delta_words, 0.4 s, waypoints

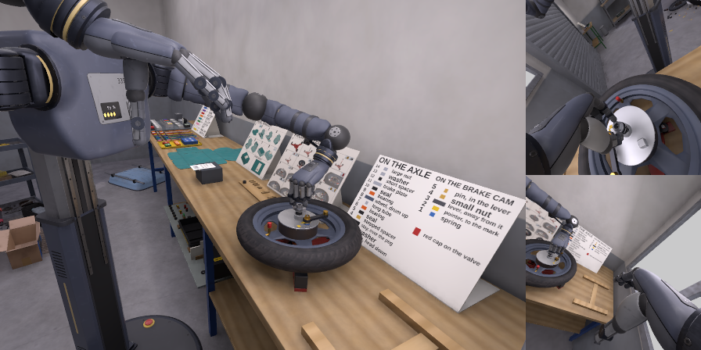R -108 65 380, 25 97 7, 93 -26 27, 96, tips 15 -11 124, 21 103 125, 4 105 126, -13 105 122, -28 103 103. L 117 360 759, -3 100 -2, 83 3 55, 11, tips 15 -29 124, 15 -66 125, 7 -44 67, -10 -41 59, -22 -40 54. Base. Camera 523, 1 34 94, 100 -2 0

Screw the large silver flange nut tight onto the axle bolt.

R up 1 away 1 tipaway 0t500500500i500502500m501500500r500501500l500500500 L up 1 away 2 ccw 49 open 1t500500500i500500500m499502504r500500504l500500503 B500500500
